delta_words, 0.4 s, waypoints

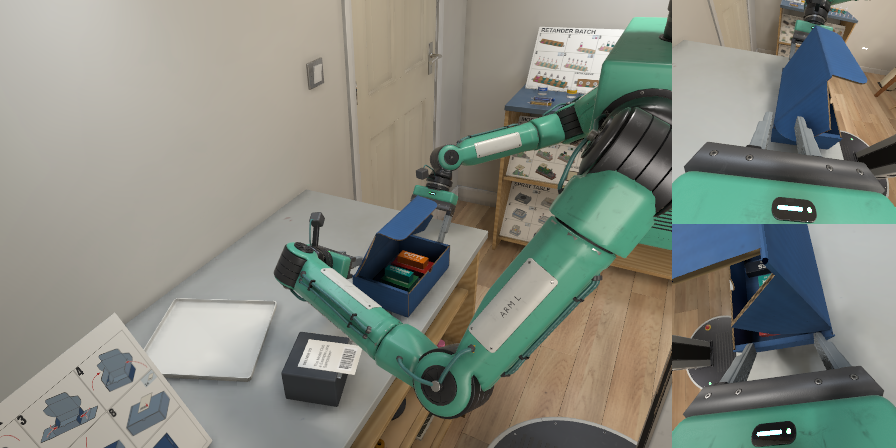R 180 751 1169, -34 80 -50, -83 0 56, 86. L -20 681 977, 49 47 74, 83 1 -56, 34. Base. Camera 1649, -4 52 86, 100 7 0

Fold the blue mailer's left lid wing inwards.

R down 12 tipaway 1 close 1 L right 31 down 2 away 36 tipaway 5 tipright 4 open 6 B500500500
